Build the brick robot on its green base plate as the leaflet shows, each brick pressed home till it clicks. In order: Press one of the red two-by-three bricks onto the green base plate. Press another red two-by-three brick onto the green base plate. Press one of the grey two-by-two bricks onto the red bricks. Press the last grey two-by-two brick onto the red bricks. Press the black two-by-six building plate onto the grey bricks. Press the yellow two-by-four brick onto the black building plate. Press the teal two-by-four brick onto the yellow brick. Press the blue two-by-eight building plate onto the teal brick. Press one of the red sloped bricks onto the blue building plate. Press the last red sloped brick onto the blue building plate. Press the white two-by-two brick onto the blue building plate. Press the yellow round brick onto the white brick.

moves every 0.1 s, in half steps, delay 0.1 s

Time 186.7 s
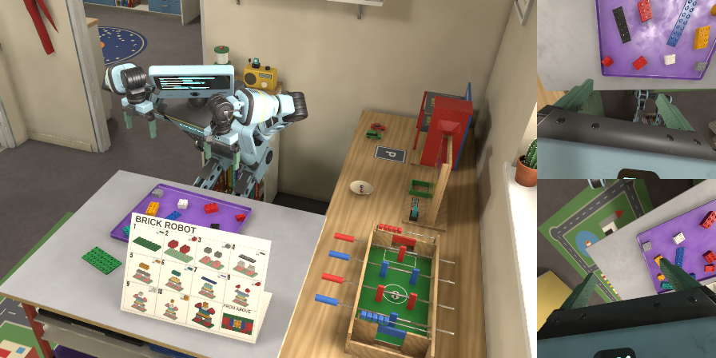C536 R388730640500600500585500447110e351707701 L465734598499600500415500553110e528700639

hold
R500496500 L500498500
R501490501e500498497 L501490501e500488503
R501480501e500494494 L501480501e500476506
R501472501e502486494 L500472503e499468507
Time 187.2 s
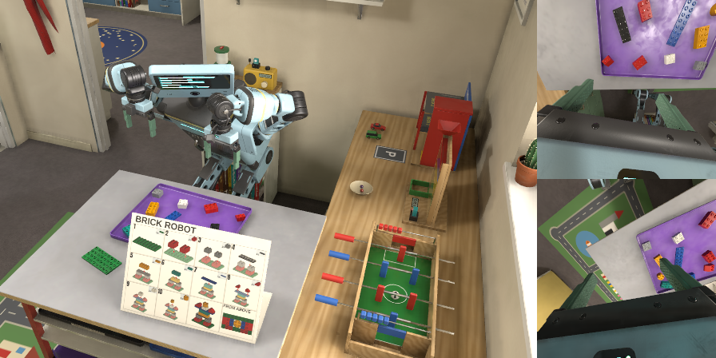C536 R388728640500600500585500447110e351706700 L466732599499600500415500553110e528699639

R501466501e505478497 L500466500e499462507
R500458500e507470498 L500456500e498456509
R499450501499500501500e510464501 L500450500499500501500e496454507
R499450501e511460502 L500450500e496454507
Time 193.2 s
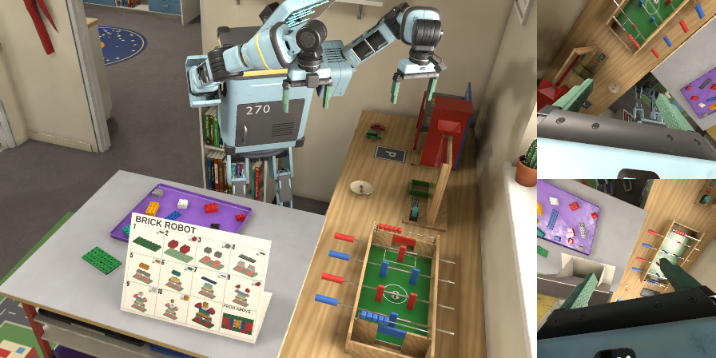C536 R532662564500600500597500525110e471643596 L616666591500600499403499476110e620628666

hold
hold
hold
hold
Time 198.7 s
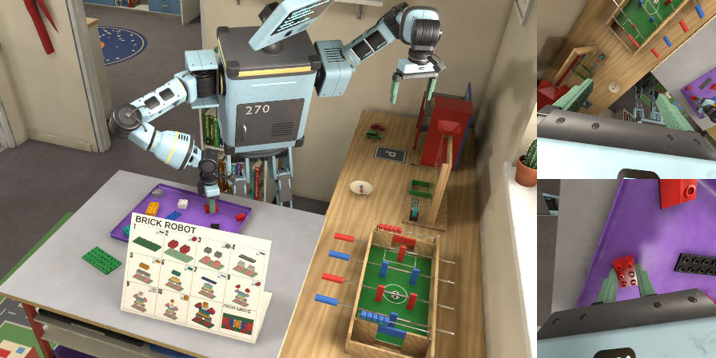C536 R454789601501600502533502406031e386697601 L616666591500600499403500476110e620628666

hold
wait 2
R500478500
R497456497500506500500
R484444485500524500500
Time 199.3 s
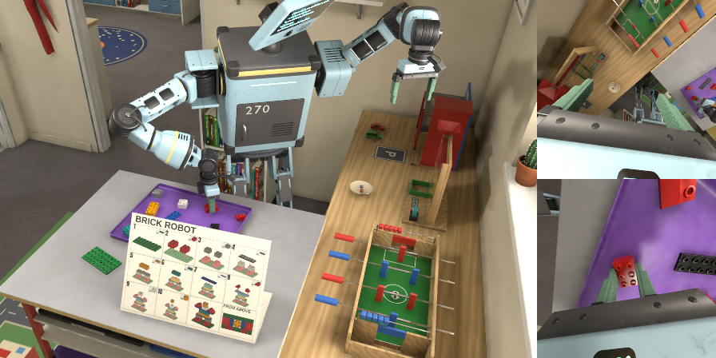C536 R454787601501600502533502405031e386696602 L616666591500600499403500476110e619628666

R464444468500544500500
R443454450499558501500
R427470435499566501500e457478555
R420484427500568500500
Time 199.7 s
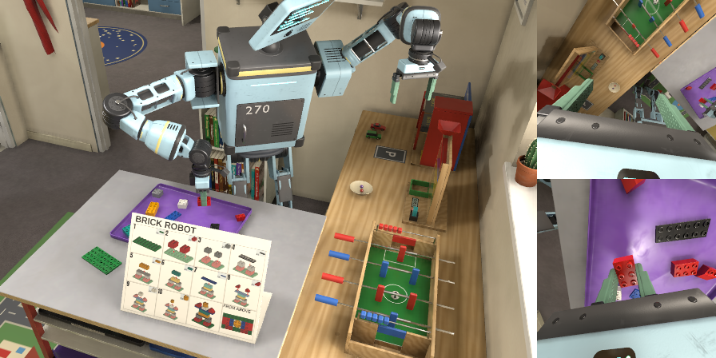C536 R447776595501600501504501400031e377691610 L616666591500600499403500476110e620628666

R419492426500568500500
R419498428500568503500
R419500428500568503500
R418500427499568501500
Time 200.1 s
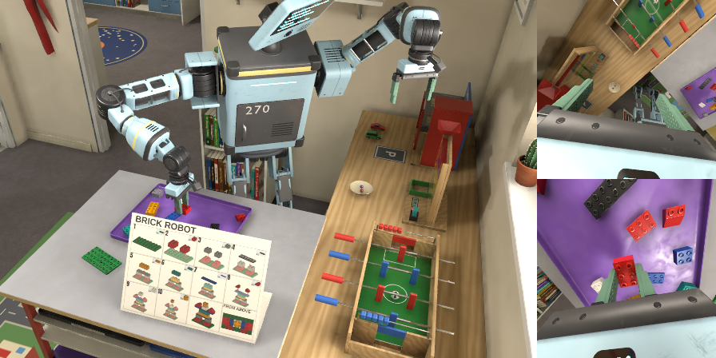C536 R430774578501600501453502412031e371689619 L616666591500600499403500476110e620628666

R418498427499568501500
R419498426499568501500
R419500428499566501500
R419500428500566503500e514494475
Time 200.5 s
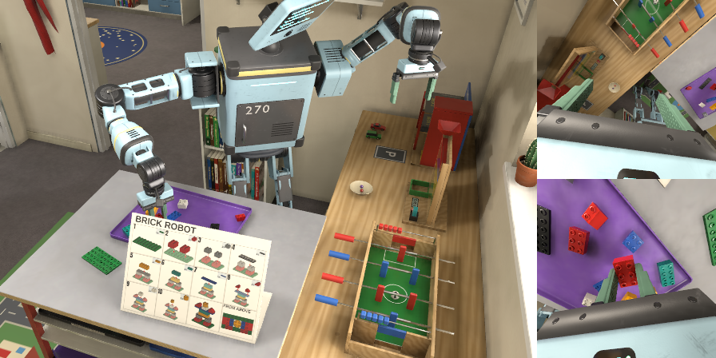C536 R412773562501600501415501447031e370689620 L616666591500600499403500476110e620628666

R418498427500568503500
R420498427497568503500
R421502430499566501500
R425506431500562503500
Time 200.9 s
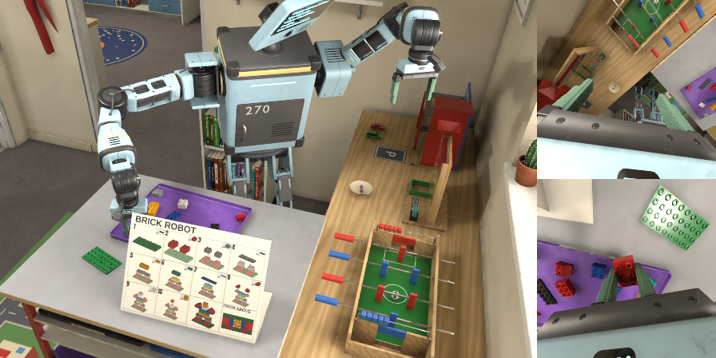C536 R394773546501600501400501496031e374689614 L616666591500600499403500476110e620628666

R431512436500560503500
R440520444499554501500
R449530455499546501500
R466534470500536503500
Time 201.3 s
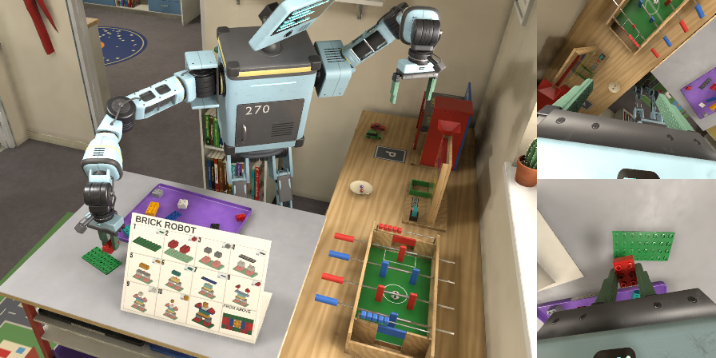C536 R379776532501600501409500541031e384693603 L616666591500600499403500476110e620628666

R484530485500524503500
R496522496500512500500
R499512499
R500506500500500500500
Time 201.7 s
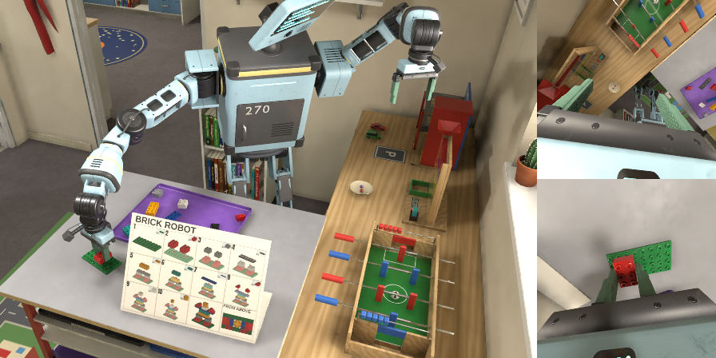C536 R374782527500600501419500558031e392700597 L616666591500600499403500476110e619628666

hold
hold
hold
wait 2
R501506499
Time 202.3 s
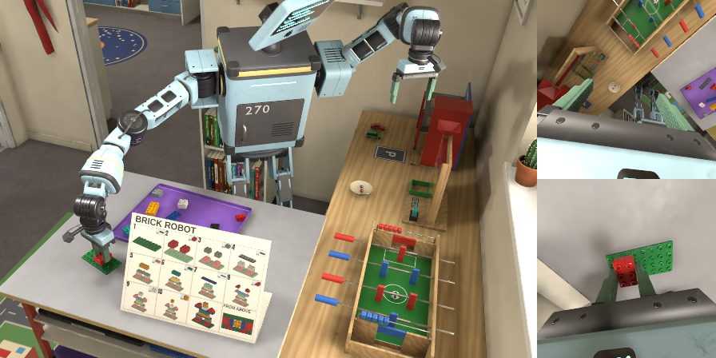C536 R374783527500600501419500558031e392700597 L616666591500600499403500476110e619628666

R503514500499500499500
R504518498497500500500
R504518498497500500500
R504512498
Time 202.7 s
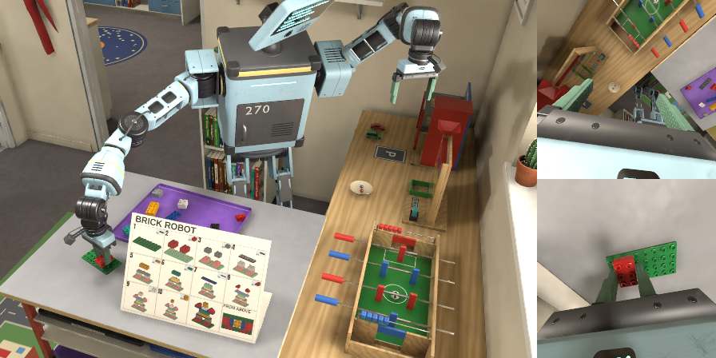C536 R375786527501600500419501558031e393702596 L616666591500600499403500476110e620628666

R501506499
hold
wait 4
R500502500
R500504500
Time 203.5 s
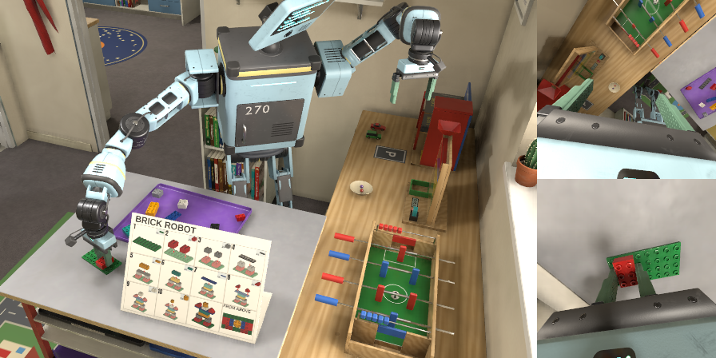C536 R375787527501600500419501558031e394703596 L616666591500600499403500476110e619628666

R500506500
R500508500
R499504499
R497502500
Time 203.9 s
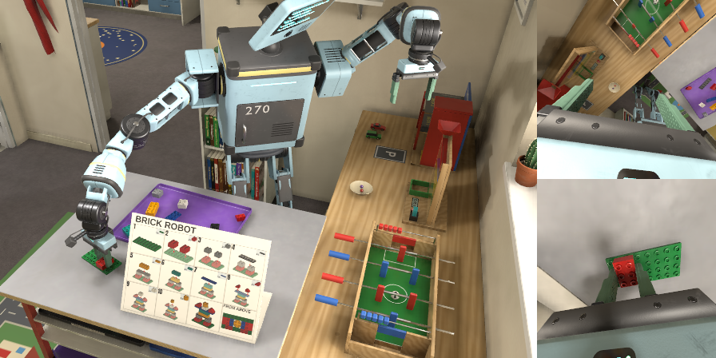C536 R375788527501600499419501558031e394704596 L616666591500600499403500476110e620628666

R500502500
R504504501500500500500
hold
R503502500
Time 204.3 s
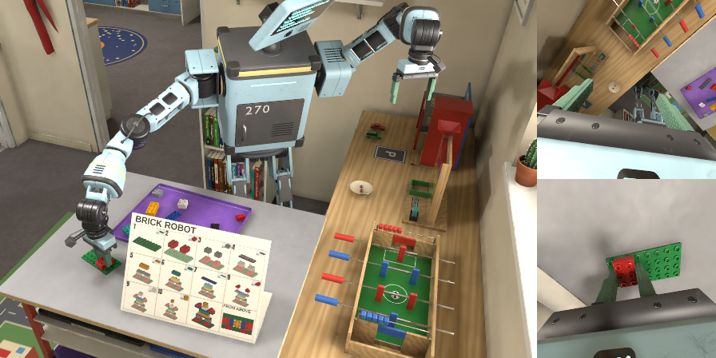C536 R375788527501600499419501558031e394704596 L616666591500600499403500476110e620628666

R499500499
R499502499
R500514500
R501524501
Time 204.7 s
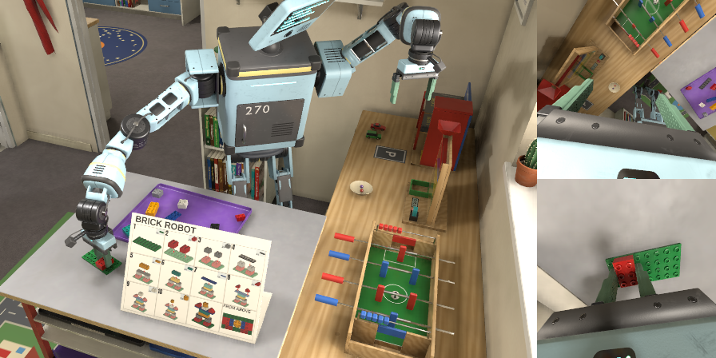C536 R375788527501600499419501558031e394704596 L616666591500600499403500476110e620628666

R501534501
R503542503
R503544503
hold
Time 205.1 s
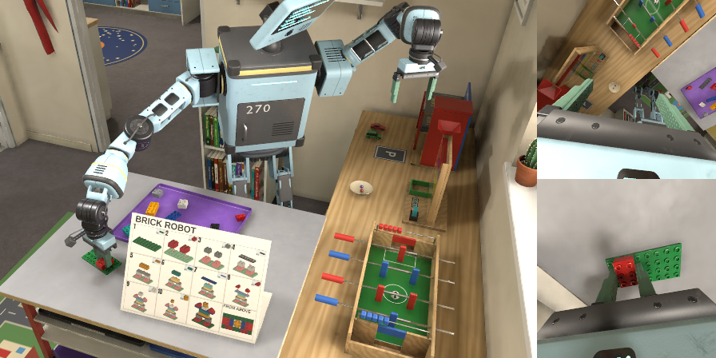C536 R375788527501600498419502559031e396706595 L617666592500600499403499476110e620628666

R501528501
R503512503
R503508503
hold
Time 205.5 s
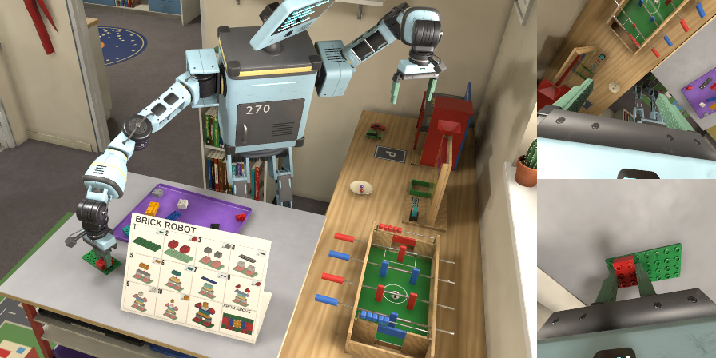C536 R375788527501600498419502559031e394704596 L616667591500600500403500476110e620629666

hold
hold
R504502501
R504496501
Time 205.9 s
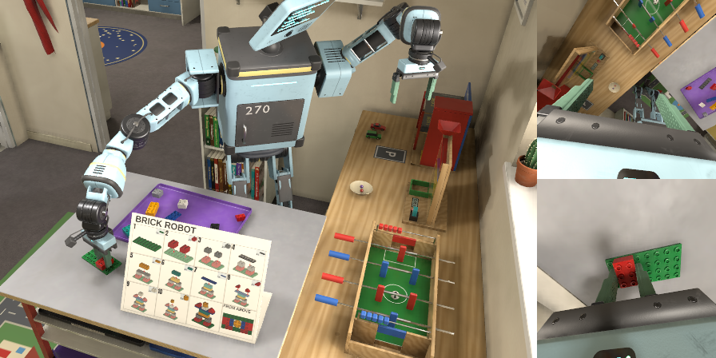C536 R375788527501600498419502558031e394704596 L616666591500600499403500476110e620628666

R501494501
R499494501
hold
R500500500
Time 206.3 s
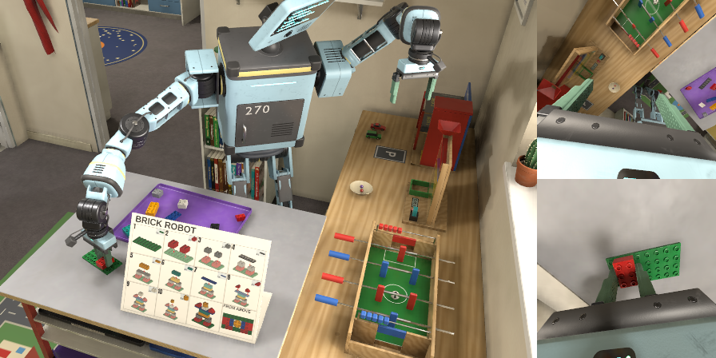C536 R375787527501600499419501558031e393703596 L616666591500600499403500476110e619628666

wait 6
R499502501
hold
hold
hold
R501504499
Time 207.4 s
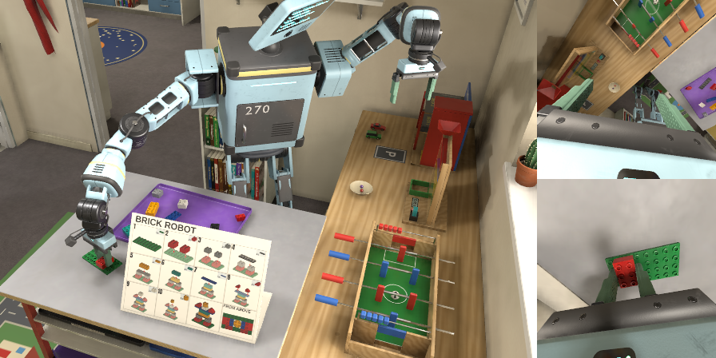C536 R375787527501600499419501558031e393703596 L616666591500600499403500476110e619628666

R501506499
R501506499
R501506499
R501504501
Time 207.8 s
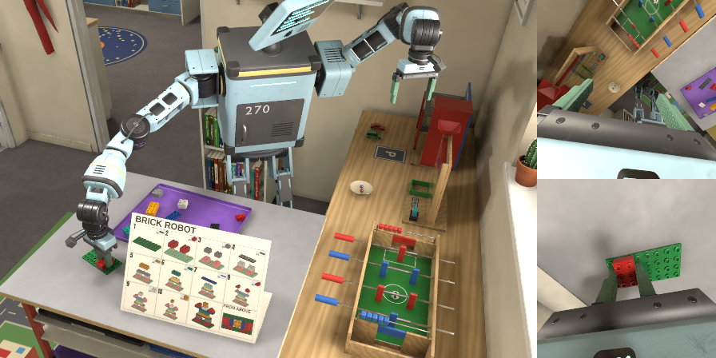C536 R375788527501600499419501558031e394704596 L616666591500600499403500476110e620628666

R500504503
R501502501
hold
hold
R499502501
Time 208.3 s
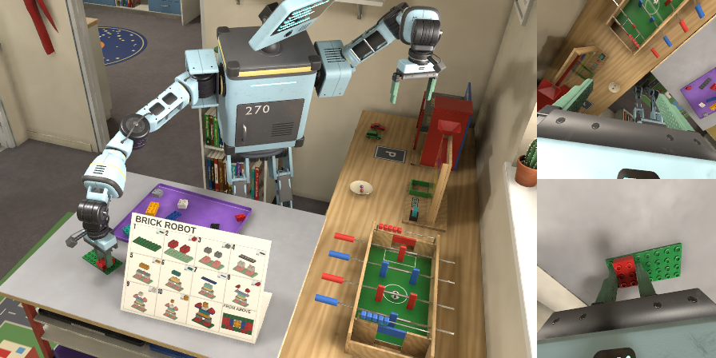C536 R375788527501600499419501558031e394704596 L616666591500600499403500476110e619628666

R499502499
R500506497
R500514500
R500526503
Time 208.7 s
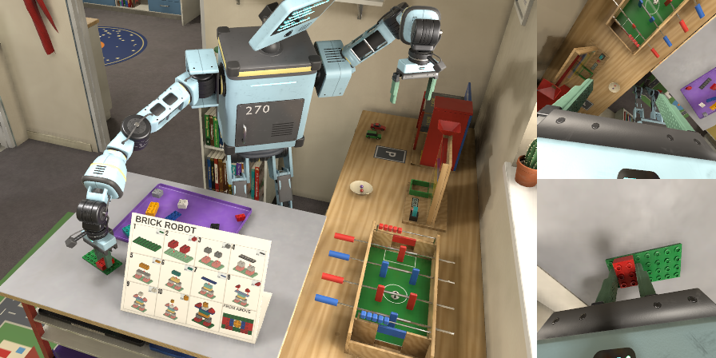C536 R375788526501600499419501558031e395704596 L616666591500600499403500476110e620628666

R500534503
R500542503
R500546503
R500544503
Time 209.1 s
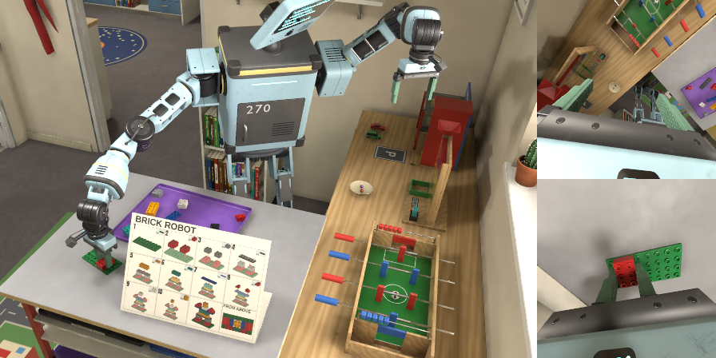C536 R375788526501600498419502559031e397706595 L617667592499600499403499476110e620628666

R500528503
R500512503
R500510503
hold
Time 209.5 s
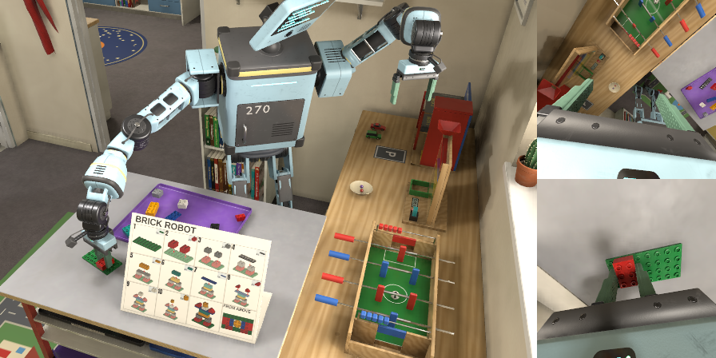C536 R375788526501600499419502558031e395705596 L616667591500600500403500476110e620629666

hold
hold
R500502503
R500496503
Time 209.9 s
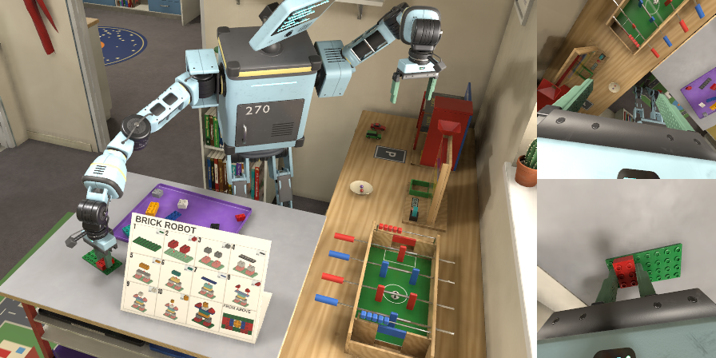C536 R375788526501600499419502558031e395704596 L616666591500600499403500476110e620628666

R501494501
hold
hold
R499500501
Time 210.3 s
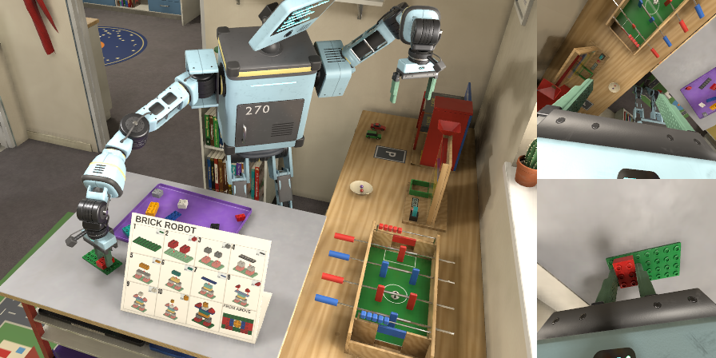C536 R375787527501600499419501558031e394703596 L616666591500600499403500476110e619628666

hold
hold
hold
R501504499
R501506499
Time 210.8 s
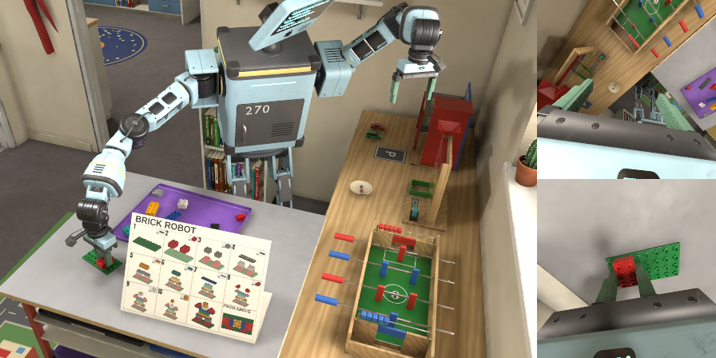C536 R375787527501600499419501558031e393703596 L616666591500600499403500476110e619628666

R500506500
R499506501
R500504500
R503502497
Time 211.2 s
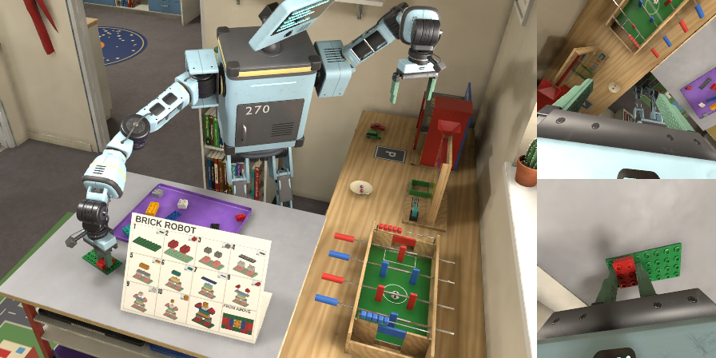C536 R375788527501600499419501558031e394704596 L616666591500600499403500476110e619628666

R500504497
R497504500
R497502503
R500500506
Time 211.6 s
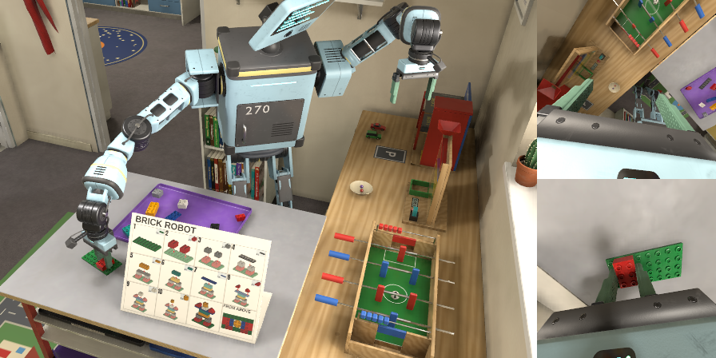C536 R375788526501600499419501558031e395705595 L616666591500600499403500476110e619628666

R503502503
hold
hold
R501502499
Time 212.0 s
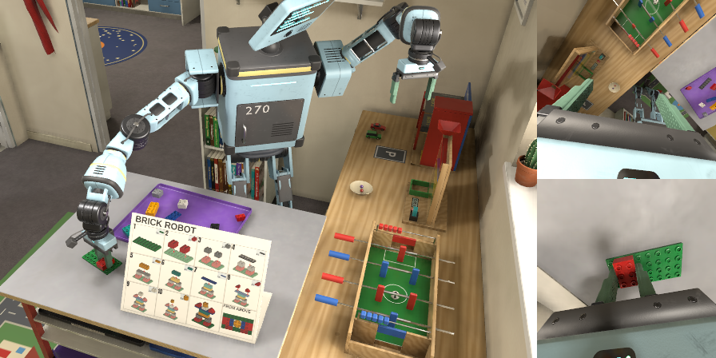C536 R375788527501600499419501558031e394704596 L616666591500600499403500476110e619628666

R500512500
R500522500
R499530501
R499534501
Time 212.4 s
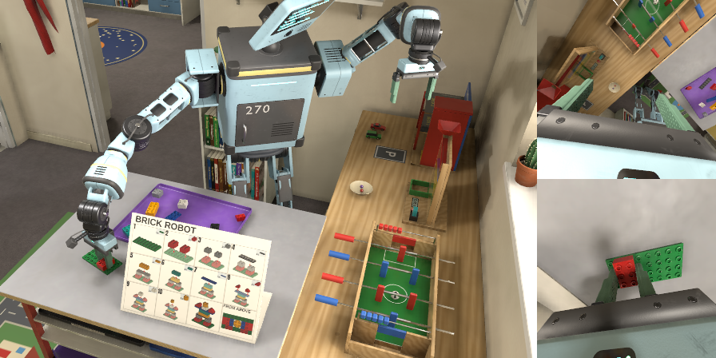C536 R376789526501600499419501558031e396706595 L616666591500600499403499476110e619628666

R499536501
R499534501
R499520501
R499504501
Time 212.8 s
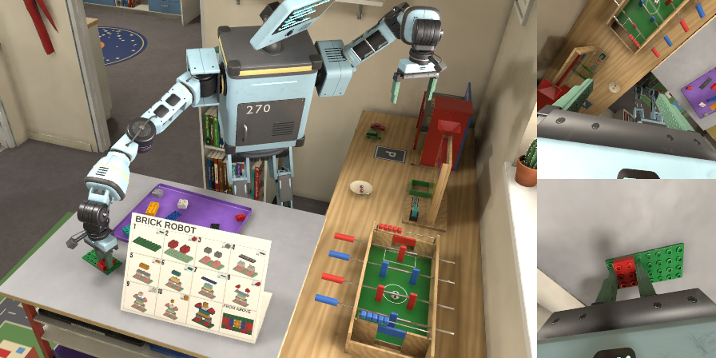C536 R376789526501600499419501558031e398707594 L617667592499600499403499476110e620628666

R499502501
hold
R500500503
hold
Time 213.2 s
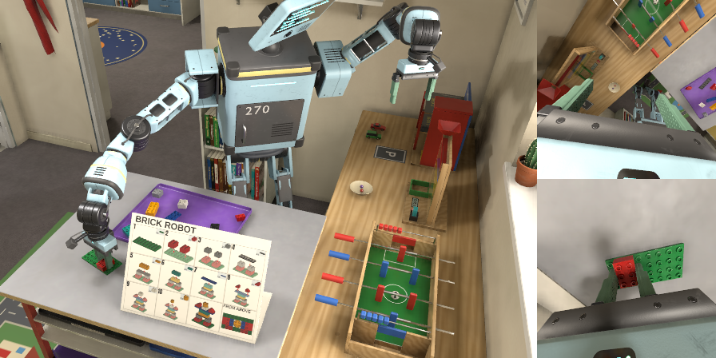C536 R375789526501600499419501558031e395705596 L616666591500600499403500476110e619629666

hold
hold
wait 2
R501500499
hold
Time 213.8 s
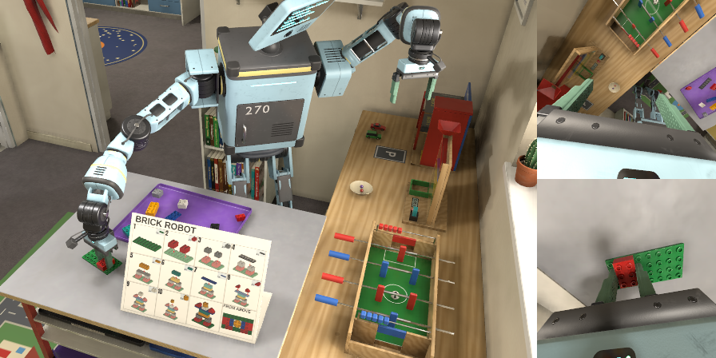C536 R375789527501600499419501558031e395705596 L616666591500600499403500476110e619628666

hold
hold
R499500501500500500514
hold
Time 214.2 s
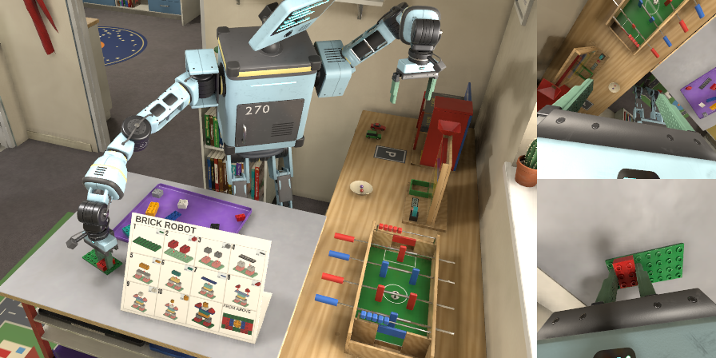C536 R376789526501600499419501558031e395705596 L616666591500600499403500476110e619628666

hold
hold
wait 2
R500482500
R501460501e476462509
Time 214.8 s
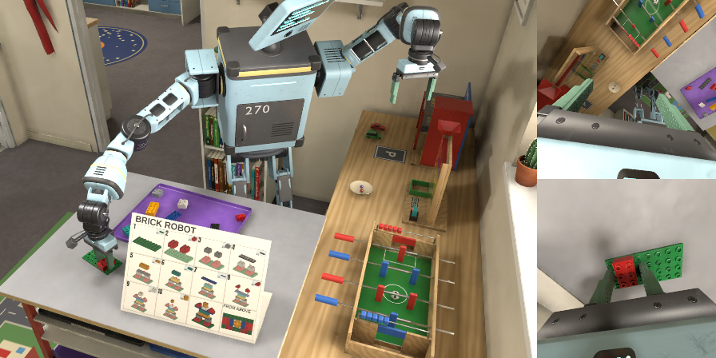C536 R376789527501600499419501558045e395705596 L616666591500600499403500476110e620628666

R509442514500492500500e456442523
R520438529501486499500
R535450547501482499500
R548470561500482500500
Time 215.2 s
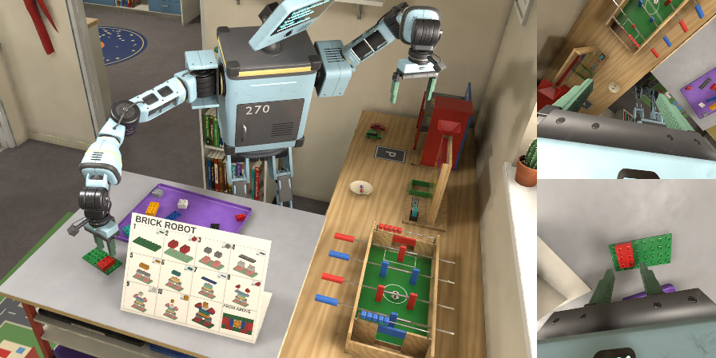C536 R379776531501600499415501552045e386694601 L616666591500600499403500476110e619628666

R557482569500480500500
R564490575503478500500
R571496576503478500500
R578498572501478499500
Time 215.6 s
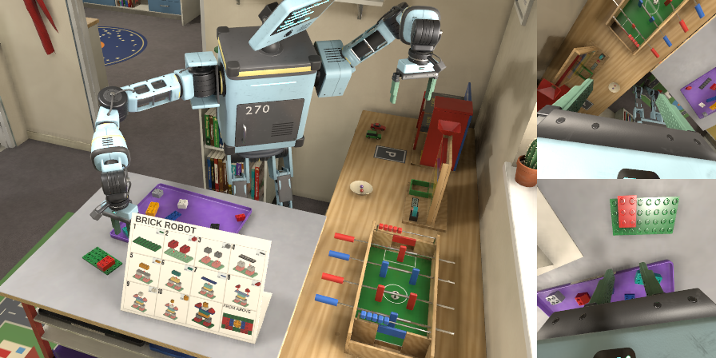C536 R391772546501600500408501538045e374688614 L616666591500600499403500476110e619628666

R586500560501478499500
R592500550503478500500
R597502538503478500500
R601504528501476499500e522492463
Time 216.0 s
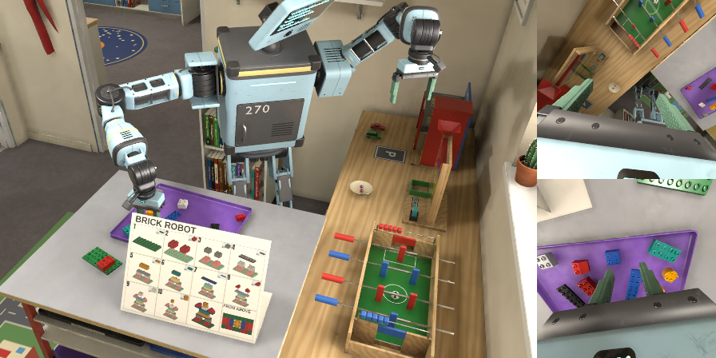C536 R410772559500600500403500522045e371688620 L616666591500600499403500476110e620628666

R601510522501476499500
R600514517500478500500
R590526513501480499500
R571538510503482500500
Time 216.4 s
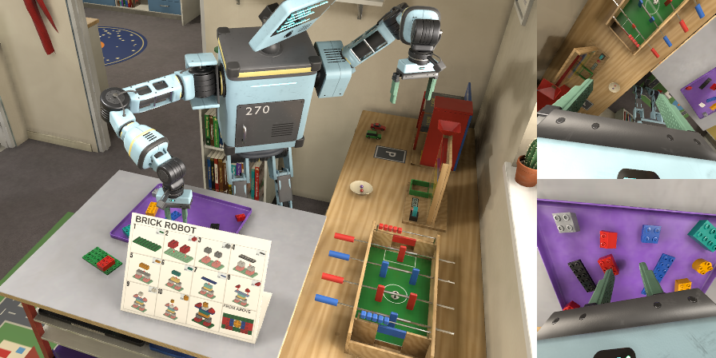C536 R432775564500600501400500505045e377688610 L616666591500600499403500476110e620629666

R543540506500488500500
R520532504500492500500
R504520501
R500510500
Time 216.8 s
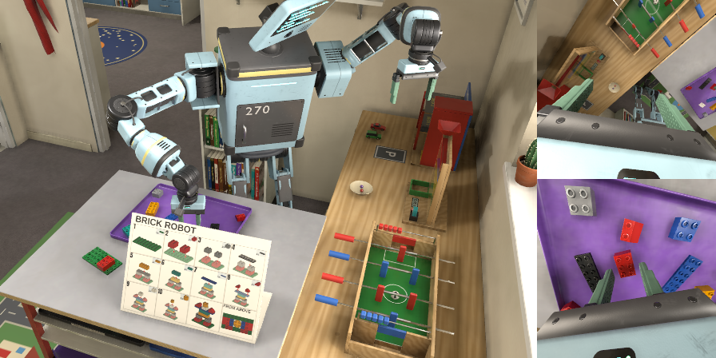C536 R440782565500600502400500497045e384690603 L616666591500600499403500476110e620629666

hold
hold
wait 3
R501508499500498500500
R503516500
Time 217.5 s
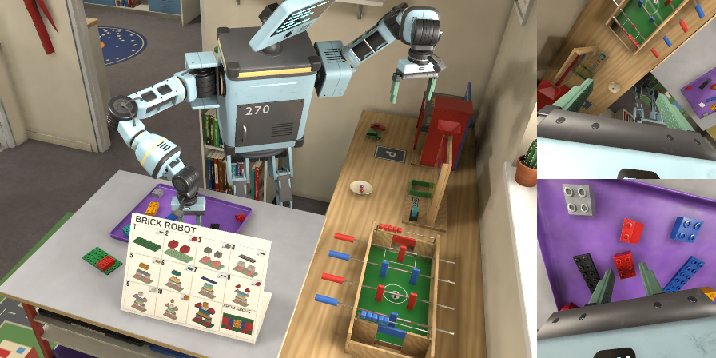C536 R440783565500600502400500497045e384691602 L616666591500600499403500476110e620629666

R503522500
R501524501499500499500
R500518500
R500512500
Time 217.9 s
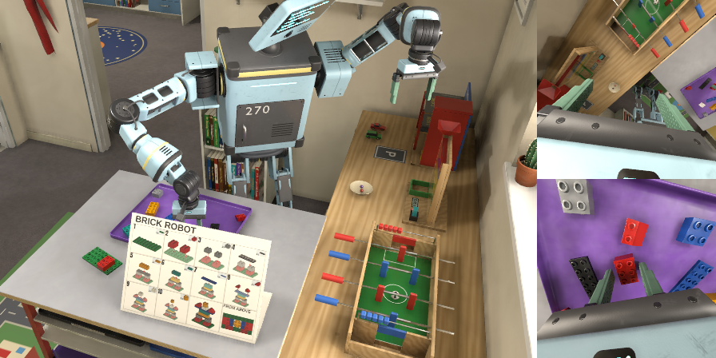C536 R441788565501600501400501496045e385693601 L616666591500600499403500476110e620629666

hold
hold
hold
R500500500500500500460
